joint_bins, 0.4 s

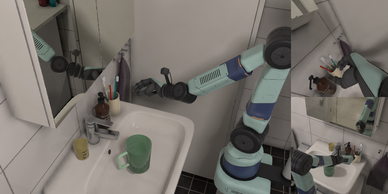R joints 14 -3 15 135 53 -26 39, 499 -44 184, 85 29 -43, 27 -96 -10, 26, tips 15 26 124, 24 67 125, 6 67 125, -10 40 66, -21 39 60. Camera 110 919 1015, 26 -72 -64, -94 -34 0

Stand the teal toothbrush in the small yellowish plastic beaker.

117 173 133 102 168 67 137 70 128 128 128 128 128 128 128 128 128 128 128 128 128 128 128
